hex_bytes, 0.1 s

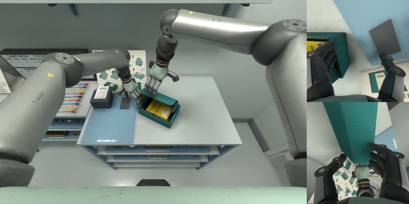R 10 463 455, -18 98 -1, -52 -10 -85, 56, tips 0 -38 145, 23 36 147, 0 36 147, -23 36 147. L -128 631 515, 17 98 -14, -80 22 56, 108, tips 0 64 145, 23 -61 146, 0 -62 146, -23 -64 146. Base. Head 0 52. Camera 1560, 0 79 61, 100 0 0

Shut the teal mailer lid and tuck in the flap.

7E67F681E7FC80D7E28EF80080080080080080080080080080080080081B8077FE8007F07952BD80080080080080080080080080080080F7FD800800800800800
